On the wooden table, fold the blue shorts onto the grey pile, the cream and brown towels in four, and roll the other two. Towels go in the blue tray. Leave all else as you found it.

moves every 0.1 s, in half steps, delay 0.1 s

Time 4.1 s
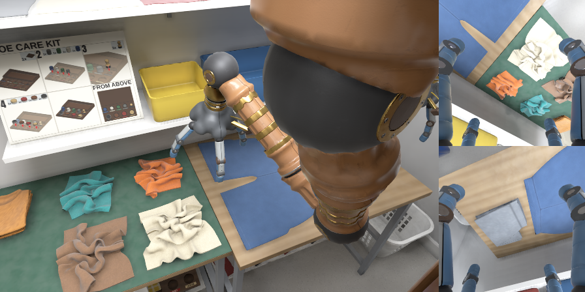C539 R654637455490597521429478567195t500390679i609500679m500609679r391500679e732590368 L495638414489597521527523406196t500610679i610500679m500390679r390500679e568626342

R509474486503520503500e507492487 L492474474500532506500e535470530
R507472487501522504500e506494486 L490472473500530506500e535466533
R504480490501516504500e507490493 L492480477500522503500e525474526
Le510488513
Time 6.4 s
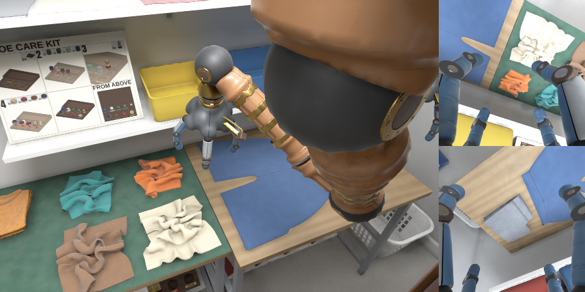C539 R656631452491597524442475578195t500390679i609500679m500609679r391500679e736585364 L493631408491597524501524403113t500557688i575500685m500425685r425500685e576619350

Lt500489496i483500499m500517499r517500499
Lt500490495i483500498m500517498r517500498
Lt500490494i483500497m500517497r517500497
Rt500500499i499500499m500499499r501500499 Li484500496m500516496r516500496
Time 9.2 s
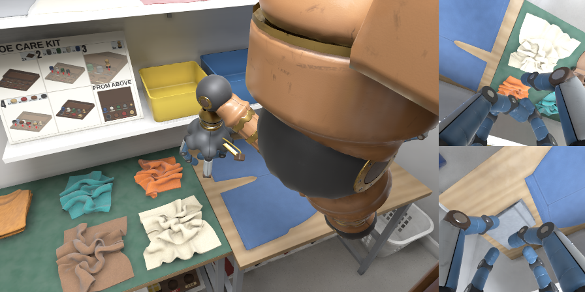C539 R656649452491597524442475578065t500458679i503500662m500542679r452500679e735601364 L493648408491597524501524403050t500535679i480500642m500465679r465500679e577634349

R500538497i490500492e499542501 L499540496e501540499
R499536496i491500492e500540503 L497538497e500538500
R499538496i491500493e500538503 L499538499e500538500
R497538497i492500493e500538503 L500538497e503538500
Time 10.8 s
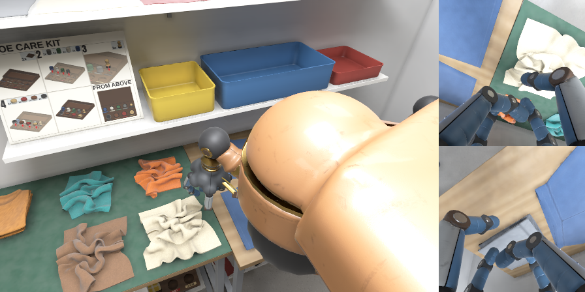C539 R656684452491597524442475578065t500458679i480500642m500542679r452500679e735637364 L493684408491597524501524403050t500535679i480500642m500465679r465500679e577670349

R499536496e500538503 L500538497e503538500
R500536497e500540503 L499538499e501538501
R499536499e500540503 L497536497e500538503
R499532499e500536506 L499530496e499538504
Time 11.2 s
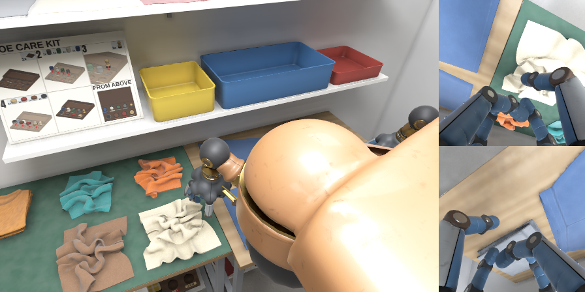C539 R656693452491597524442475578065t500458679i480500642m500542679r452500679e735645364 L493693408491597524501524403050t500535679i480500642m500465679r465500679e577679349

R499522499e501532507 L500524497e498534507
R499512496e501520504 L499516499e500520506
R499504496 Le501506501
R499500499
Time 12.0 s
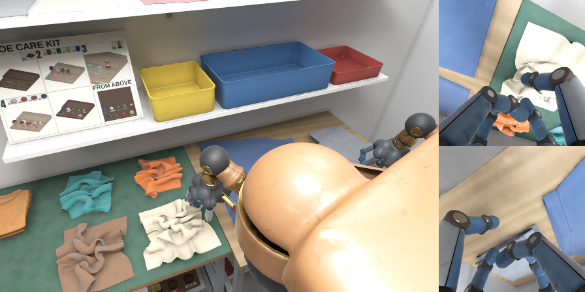C539 R656699452491597524442475578065t500458679i480500642m500542679r452500679e736652365 L493699408491597524501524403050t500535679i480500642m500465679r465500679e577686350

R462502518514474489500 L518498527505524517500
R462500518514474489500 L518498527504526516500
R462500518516474490500 L515498527504526516500
R463502519516474490500 L515500527505526517500
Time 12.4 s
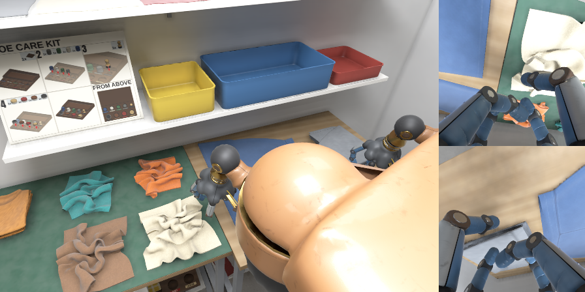C539 R648699457493595532426473562065t500458679i480500642m500542679r452500679e735650373 L497698415484595529480525405050t500535679i480500642m500465679r465500679e578688344

R463500519514472492500 L518498527507526516500
R463502519513472490500 L518498527505524514500
R463502519514474489500 L518500527504524516500
R462502518516474490500 L515500527505526517500e485516470
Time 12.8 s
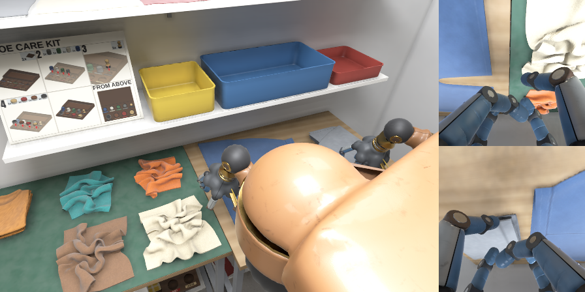C539 R640700462492591540413474542065t500458679i480500642m500542679r452500679e734648381 L500698421479591535459525412050t500535679i480500642m500465679r465500679e575692336

R462500518516474490500 L514498526507526516500e482516473
R463500519516474490500 L517496526505524514500e476516473
R462502518514472492500 L517498526504524516500e472516474
R463500519514472492500 L515500527505526517500e472518477
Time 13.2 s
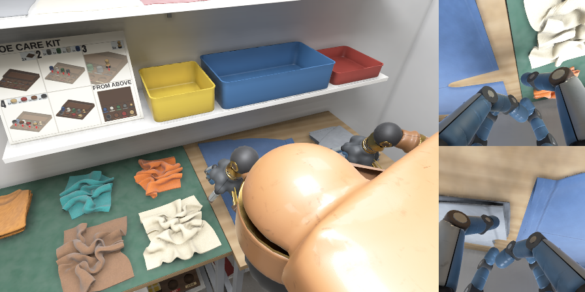C539 R631700467491587549405478521065t500458679i480500642m500542679r452500679e732646389 L504698428475587543440521423050t500535679i480500642m500465679r465500679e571696329

R464500518516474490500 L515500527507526516500e471518478
R463502519514474489500 L515498527505526514500e468516481
R463502519514474489500 L515496527505526514500e466514483
R463502519514474492500 L514498526505524514500e466514483
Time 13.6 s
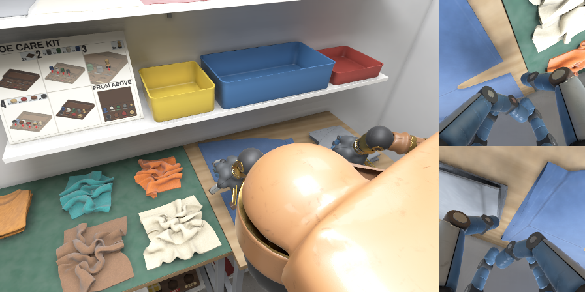C539 R623701473486582555401485498065t500458679i480500642m500542679r452500679e730643397 L508697435474582550423514437050t500535679i480500642m500465679r465500679e564700324

R463500519514472492500 L517498526505526517500e465514484
R466500519516472490500 L517498526505526517500
R464500518516474490500 L515498527505524514500
R466500517513476490500 L514498526505524514500e452512491
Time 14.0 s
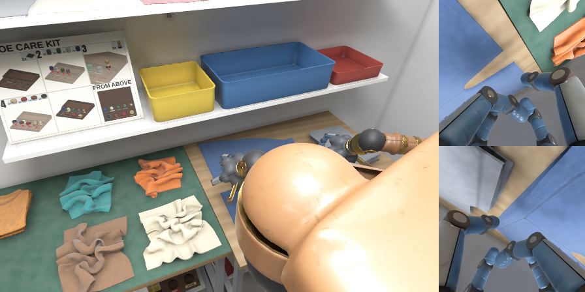C539 R615701478480577560403494476065t500458679i480500642m500542679r452500679e727639404 L511697442474577558411505454050t500535679i480500642m500465679r465500679e556703321

R479500510509484494500 L507498513503516509500e458510491
L501500501e482504496
Le499502499
hold
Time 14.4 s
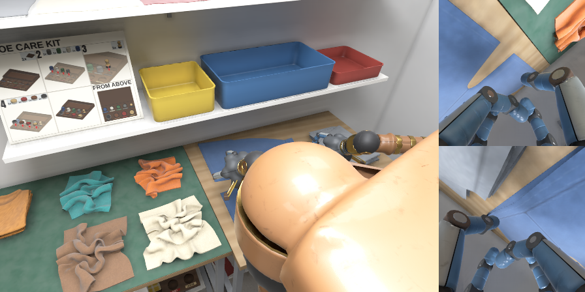C539 R610702481476574563407501464065t500458679i480500642m500542679r452500679e726637407 L513697446476575562406499465050t500535679i480500642m500465679r465500679e549705319

R499498499 Lt500498500m500502500r507500500
hold
hold
Lr503500500
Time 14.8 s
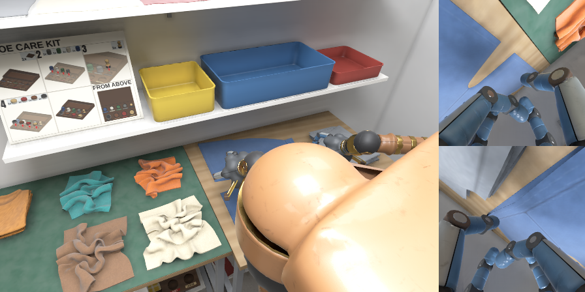C539 R610702481476574563407500464065t500458679i480500642m500542679r452500679e726637407 L514697446476575562406500465047t500533679i480500642m500467679r470500679e549705320

hold
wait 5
Rt500507500m500493500r506500500
hold
Rt500506500
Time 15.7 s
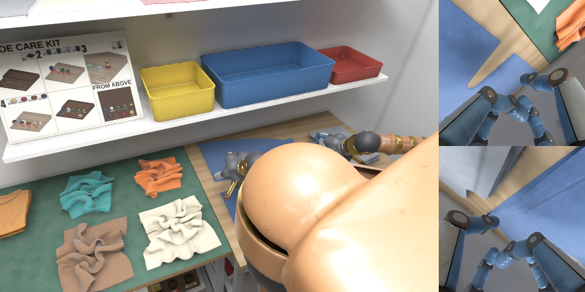C539 R610702481476574563407500464062t500459679i480500642m500541679r453500679e726637407 L514697446476575562406500465046t500533679i480500642m500467679r472500679e549705320

hold
hold
hold
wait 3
R490508521 L491516523
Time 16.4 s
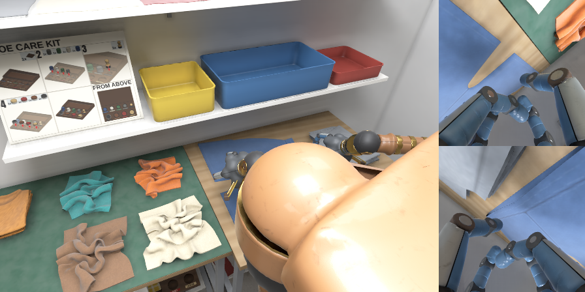C539 R610702481476574563407500464051t500465679i480500642m500535679r458500679e726637407 L514697446476575562406500465046t500533679i480500642m500467679r472500679e549705320

R481518544497500500500 L482532548
R478524552496500499500 L481538558499500499500e549480547
R478522549 L482538556499500499500e545478549
R478520546499500499500 L484536555e532480547
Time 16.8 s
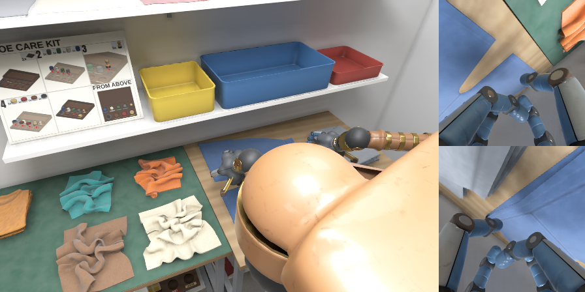C539 R606706490477576561407500464051t500465679i480500642m500535679r458500679e721638413 L510704457477576561406500465046t500533679i480500642m500467679r473500679e556702326

R480518548 L482536554500500500500
R480520548499500499500 L481538552499500499500
R480522548497500500500 L481538555
R478520549 L482536556500500500500e514476551
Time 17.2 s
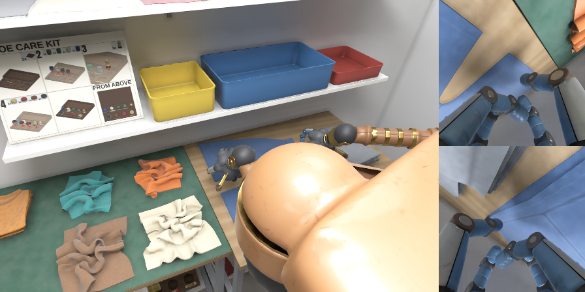C539 R602712501477577560407500464050t500465679i480500642m500535679r458500679e714639421 L506713470478577560406500465046t500533679i480500642m500467679r473500679e562697338

R480518548499500499500 L481534555499500501500e513472554
R483512539 L481522555e508472557
R487506532 L478508558e502470559
R488502528 L478500558e499466562
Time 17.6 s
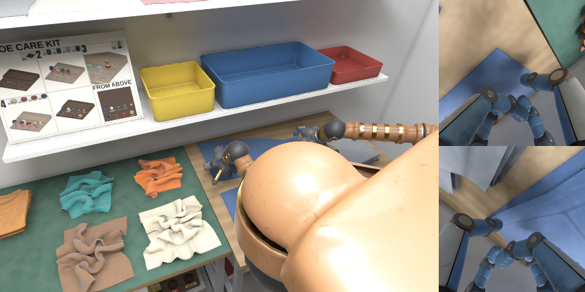C539 R597716512478578558407500464050t500465679i480500642m500535679r458500679e706639427 L502720483478578558406500465046t500533679i480500642m500467679r473500679e564692350

R487502530 L477500556e496466562
R487504530 L475500558e492466561
R487504530 L477502559e488464559
R487502530 L478500558e484464558
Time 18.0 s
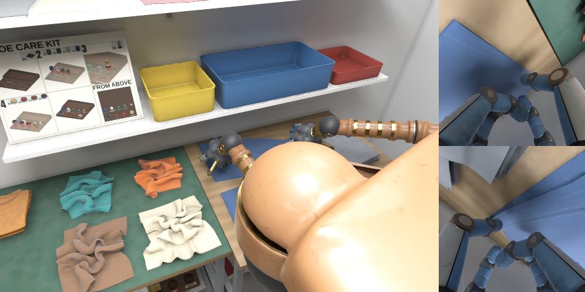C539 R595717519478578559407500464050t500465679i480500642m500535679r458500679e701639431 L497720497478578558406500465046t500533679i480500642m500467679r473500679e563684364

R487504530 L477500559e481464558
R487504530 L477500559e475462558
R487502530 L477500556e471460556
R487502530 L478500558e468458553
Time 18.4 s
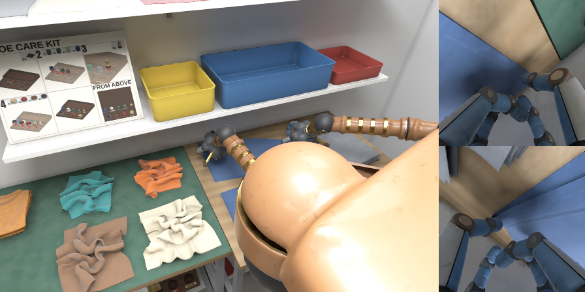C539 R592719527478578559407500464050t500465679i480500642m500535679r458500679e696638435 L492721510478578558406499465046t500533679i480500642m500467679r473500679e559676376

R488504528 L478500558e464456555
R487504530 L478500558e458454555
R487502527 L480500553e456456549
R491500514 L485498531
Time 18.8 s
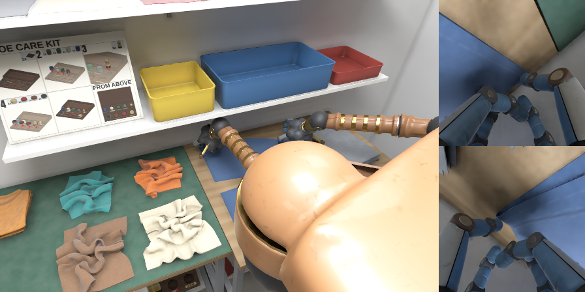C539 R589720534478578559407500464050t500465679i480500642m500535679r458500679e691638438 L487722524478578558406499465046t500533679i480500642m500467679r473500679e551667388

hold
hold
hold
R497502497 L500502500
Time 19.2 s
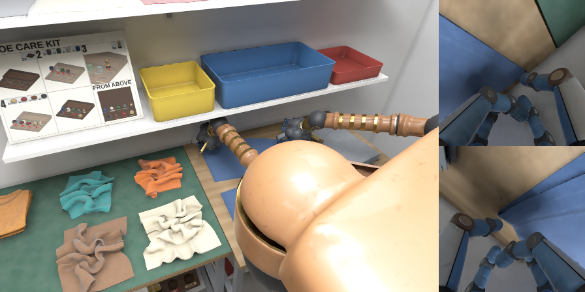C539 R589720535478578559407500464050t500465679i480500642m500535679r458500679e689638439 L486722527477578559406499465046t500533679i480500642m500467679r473500679e548664391

R496506496 L500506503
R496506496 L499504504
R497506494 L500502503
R496506493 L501502501
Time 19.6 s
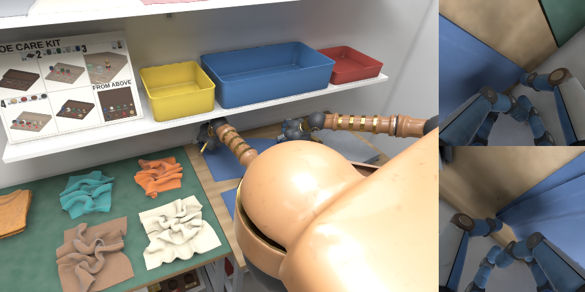C539 R588722535478578559407500464050t500465679i480500642m500535679r458500679e689638439 L486723528477578559406499465046t500533679i480500642m500467679r473500679e547663392

R496504493 L501502501
R496502496
L500500497
hold
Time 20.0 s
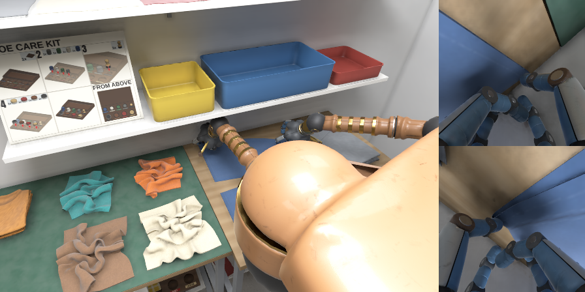C539 R587723534478578559407500464050t500465679i480500642m500535679r458500679e688640439 L486724529477578559406499465046t500533679i480500642m500467679r473500679e547663392

hold
R500500497 L499500496
R500502497 L499502496
hold
hold
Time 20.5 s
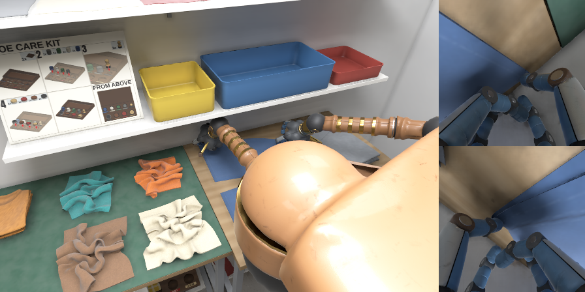C539 R587724534478578559407500464050t500465679i480500642m500535679r458500679e688640439 L486724528477578559406499465046t500533679i480500642m500467679r473500679e547663392

hold
R499500499 L499500499
R499502499 L499502499
L499502496
hold
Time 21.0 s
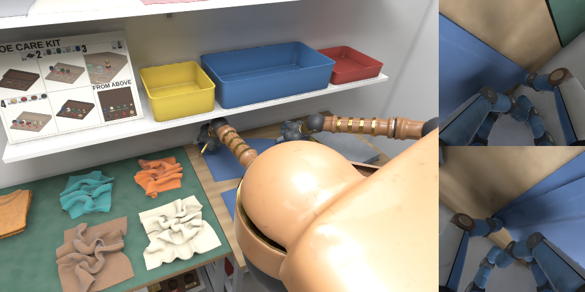C539 R587724534478578559407500464050t500465679i480500642m500535679r458500679e688640439 L486725529477578559406500465046t500533679i480500642m500467679r473500679e546663392

hold
hold
R500500497 L500500497
R500502497 L500502497
hold
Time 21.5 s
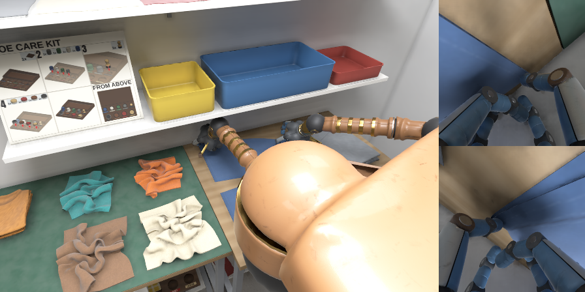C539 R587725534478578559407500464050t500465679i480500642m500535679r458500679e688640439 L486725528477578559406500465046t500533679i480500642m500467679r473500679e546663392

hold
hold
R499500496 L499500499
R497502497 L499502499
R499502499
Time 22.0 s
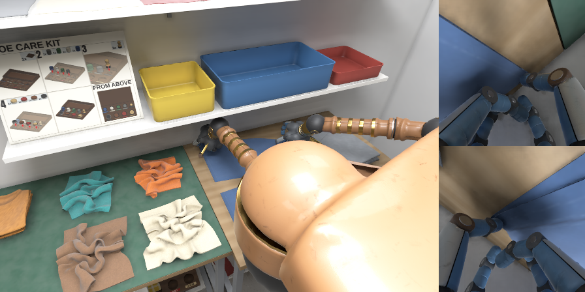C539 R588725534478578559407500464050t500465679i480500642m500535679r458500679e688641438 L486726529477578559406500465046t500533679i480500642m500467679r473500679e546663392

L499500496
L499498496
hold
hold
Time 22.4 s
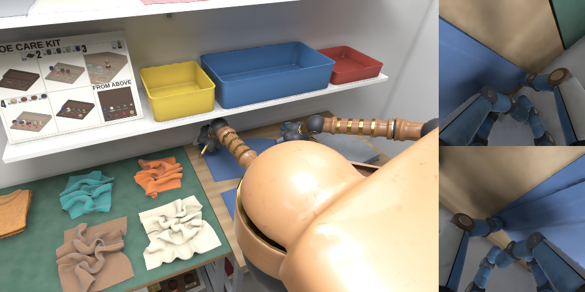C539 R587726534478578559407500464050t500465679i480500642m500535679r458500679e687641438 L486726529477578559406499465046t500533679i480500642m500467679r473500679e546663392

hold
L499500496
R500500497 L499502496
R500502497
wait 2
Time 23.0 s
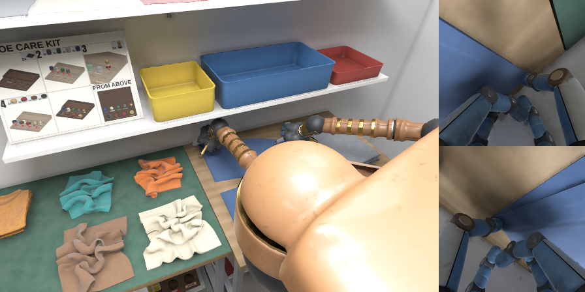C539 R588726534478578559407500464050t500465679i480500642m500535679r458500679e687641438 L486727528477578559406500465046t500533678i480500642m499467679r473500679e546663392

hold
R497500497 L500502497
R497502497 L500504497
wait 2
R500502497
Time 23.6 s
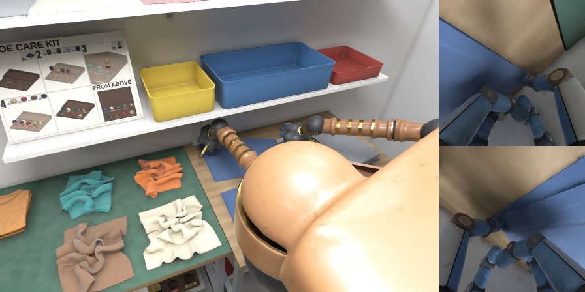C539 R587727534478578559407500464050t500465679i480500642m500535679r458500679e687642438 L486727528477577559406499465046t500533678i480500642m499467679r473500679e546663392

R500504497
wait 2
L499504499t500490500m501507500
hold
Lm501507500
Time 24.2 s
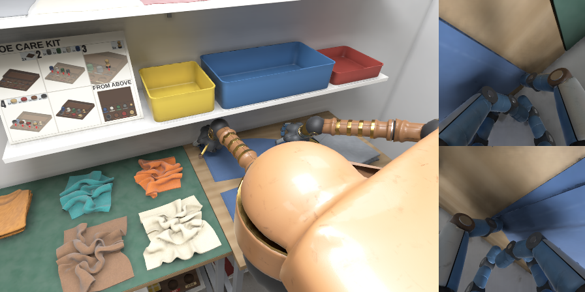C539 R588727534478578559407501464050t500465679i480500642m500535679r458500679e687642438 L486727528477577559406499465043t500531679i480500642m499468679r473500679e546663392

Lm501507500
hold
hold
hold
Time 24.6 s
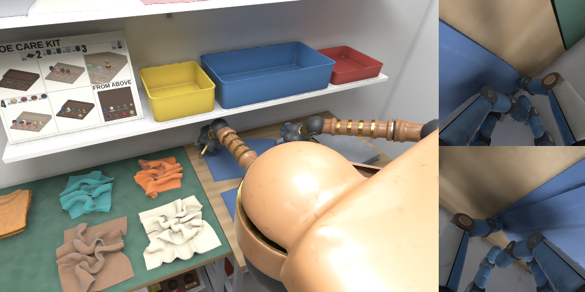C539 R588727534478577559407501464050t500465679i480500642m499535679r458500679e687642438 L486727529477577559406500465029t500523678i480500642m498474680r473500679e546663392

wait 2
Rt500511501m501493501
hold
Rt500511500
Rm501491499
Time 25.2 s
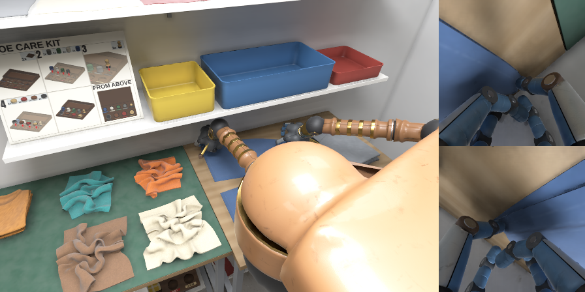C539 R588727534478577559407501464040t500473680i480500642m499533680r458500679e687642438 L486727529477577559406500465028t500523678i480500642m498475680r473500679e545663392

Rm501491498
hold
hold
R499504499
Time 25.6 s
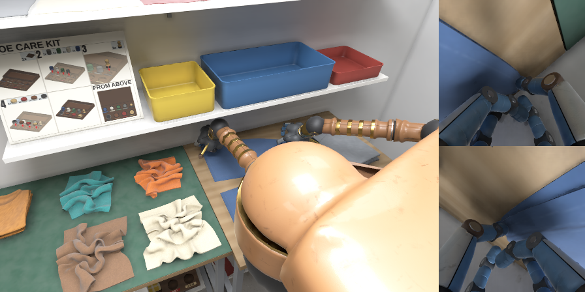C539 R588727534478578559407500464027t500478679i480500642m499525679r458500679e687642438 L486727529477577559406500465028t500523678i480500642m498475680r473500679e545663392

hold
hold
Lt500489500m502509498
hold
Lt500487498m502509498
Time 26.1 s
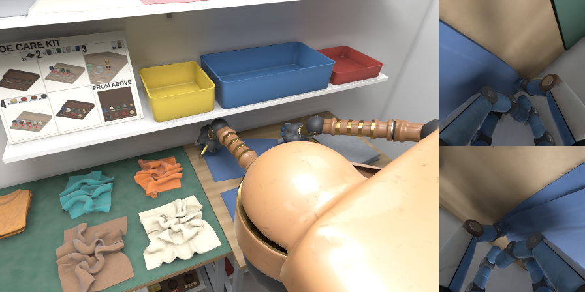C539 R588727534478578559407501464026t500478679i480500642m499524679r458500679e687642438 L486727529477577559406499465019t500517679i480500642m498479679r473500679e545663392

Lt500484493m501510496
Lm501511496
Lm502511495
Lm502511495
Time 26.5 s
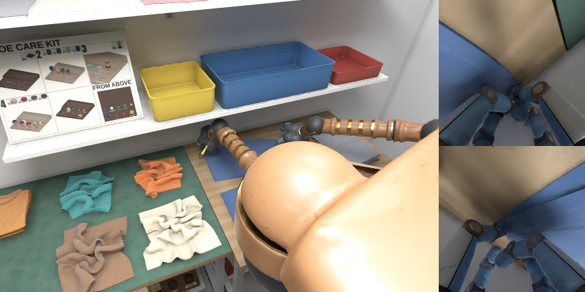C539 R588727534478578559407501464026t500478679i480500642m499524679r458500679e687642438 L487727529478577559406500465001t500504675i480500642m498484678r473500679e545663392

Lm502512495
hold
Lm502512494
Lm502513493
hold
Rt500510500m501493500
Rt500513498m501492499
Rt500515496m501491498
Rt500516493m501489496
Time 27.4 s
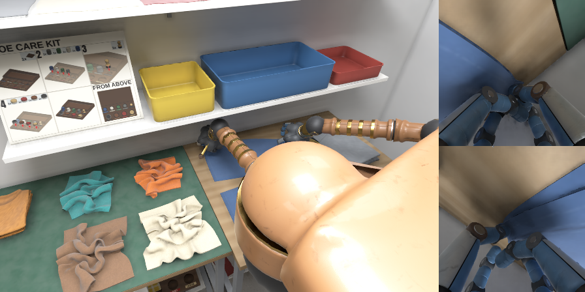C539 R588727534478578559407501464016t500485679i480500642m499521680r458500679e687642438 L487727529478577559406500465000t500505676i480500642m498485679r473500679e545663392

Rm501488495
Rm502488495
Rm502488495
hold
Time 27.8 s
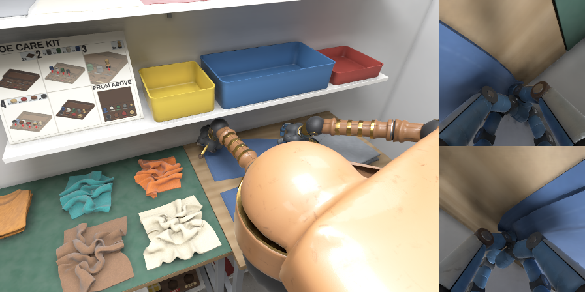C539 R587727534477578559407500464000t500497675i480500642m498517679r458500679e687642438 L486727529478577559406500465000t500505676i480500642m498485679r473500679e545663392

Rm502487494
hold
Rm502487493
Rm502486493
hold
R503500500 L497500494
R504492496 L500490489
R507482490 L503478483
R506474486 L504470482
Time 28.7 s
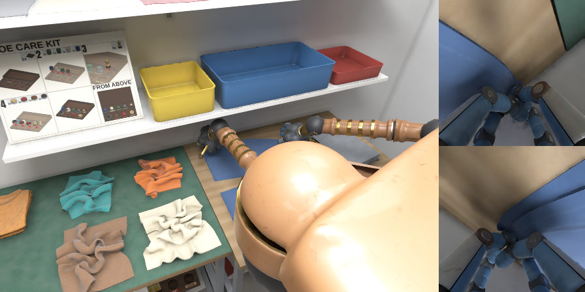C539 R587727534477578559407500464000t500496675i480500642m498516679r458500679e688642438 L486726528478578559406500465000t500505676i480500642m498485679r473500679e546664391

R504474484m502486492 L507470479e518500496
R506478483 L507478470e521506490
R507482479e511492497 L512486463
R506484475e513492496 L512488461
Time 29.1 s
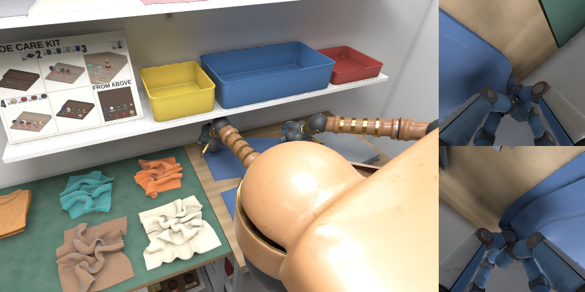C539 R589722531478578559407500464000t500496675i480500642m498516679r458500679e691640437 L488721523478577559406500465000t500505676i480500642m498485678r473500679e552666388

R509486475e514494495 L513488459
R509486475e513498493 L513490459
R506484475e513496493 L513488462
R506484477e511496494 L513484462
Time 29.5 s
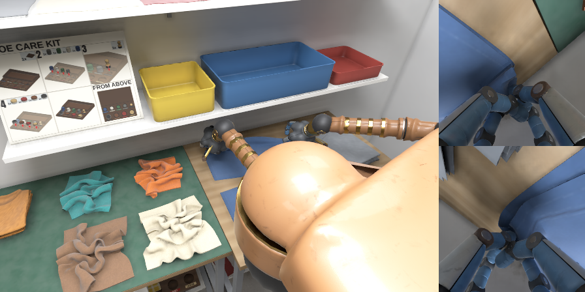C539 R591719526478578559407500464000t500496675i480500642m498515679r458500679e695639435 L491718514477577559406500465000t500505676i480500642m498485678r473500679e557672381

R507484479e511496494 L512480463
R507484476e511496494 L512478463
R507484476e514492495 L513476465
R507484476 L512476463
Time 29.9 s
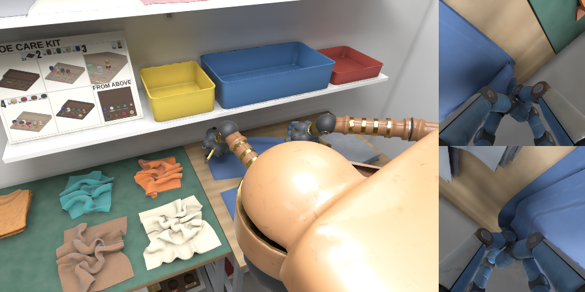C539 R592716521478578559407500464000t500496675i480500642m498515679r458500679e699638433 L495714506477577559406500465000t500505676i480500642m498486678r473500679e562676375

R506484480 L510478468
R504490487 L506486480
R500496494 L500496492
hold
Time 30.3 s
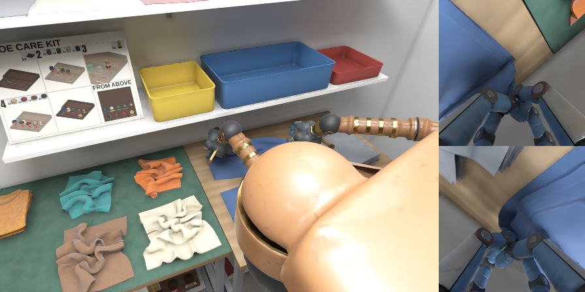C539 R594713517478578559407500464000t500496675i480500642m498515679r458500679e702637432 L497710500477577559406500465000t500505676i480500642m498486678r473500679e564679370

hold
hold
hold
hold
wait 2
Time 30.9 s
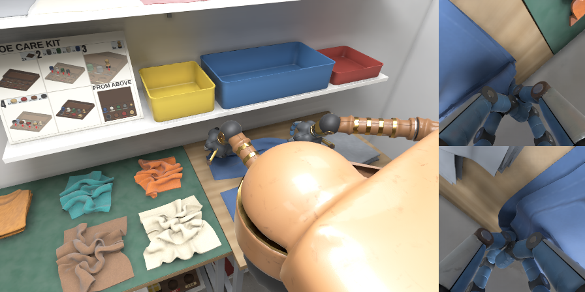C539 R594713517478578559407500464000t500496675i480500642m498515679r458500679e702637432 L497710500477578559406500465000t500505676i480500642m498486678r473500679e564679370

hold
R500496494 L500496494
R503488486 L506488480
R507478479 L512480463
R509474475 L515476455e516510476
R509474475 L515476455
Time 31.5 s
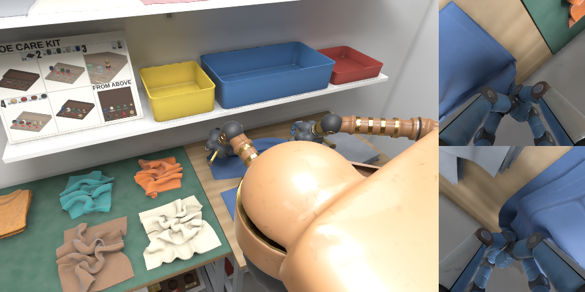C539 R595711515478578559407500464000t500496675i480500642m498515679r458500679e704636431 L499708496477577559406499465000t500505676i480500642m498486678r473500679e565681367

R509476475 L515478458
R509476477 L515478458
R509476477 L513478456
R509476475 L513476456e512506480
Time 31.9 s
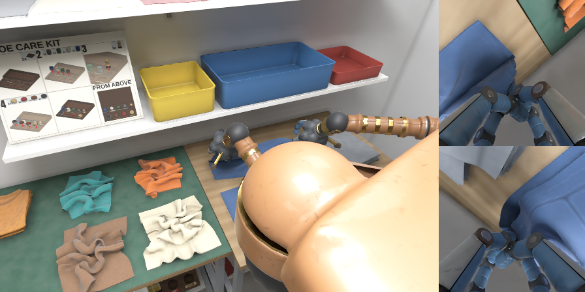C539 R597706510478578559407500464000t500496675i480500642m498515679r458500679e708634429 L502703487477577559406499465000t500505676i480500642m498486678r473500679e568684360

R509480475 L512472461e514502486
R507484476 L512468463
R507486479 L512466466
R507486479 L512464466
